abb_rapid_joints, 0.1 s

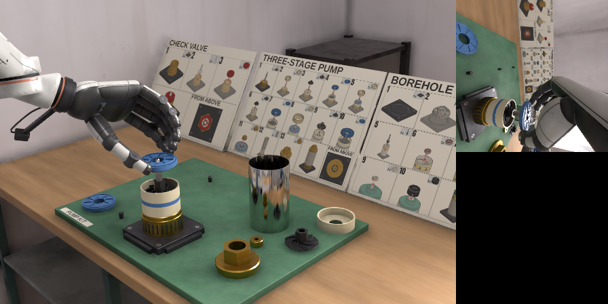R joints -39 2 129 -98 58 46, 563 133 191, 31 -67 -67, 93 35 8, 67, tips 21 20 177, 30 112 178, 6 105 178, -18 102 173, -39 106 155. Torso joints 484. Base. Camera -61 -712 594, 65 67 -36, 71 -71 -4
MoveAbsJ [-38.9,1.5,128.5,-98.3,58.5,46.4], vmax, fine, tool0;
g_MoveTo 66.7;
Set_thumb [21.1,20.3,176.7];
Set_index [29.9,112.0,178.2];
Set_middle [5.8,104.7,177.7];
Set_ring [-17.6,102.3,173.0];
Set_little [-38.8,105.7,154.9];
Set_torso [484.4];
Set_base [0.0,0.0,0.0];

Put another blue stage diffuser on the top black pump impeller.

MoveAbsJ [-39.1,4.3,130.0,-102.0,58.2,52.1], vmax, fine, tool0;
g_MoveTo 51.7;
Set_thumb [22.1,29.3,175.7];
Set_index [29.9,104.0,177.2];
Set_middle [5.8,104.2,177.6];
Set_ring [-17.6,102.2,173.0];
Set_little [-38.7,106.4,154.9];
Set_base [0.1,0.0,0.0];
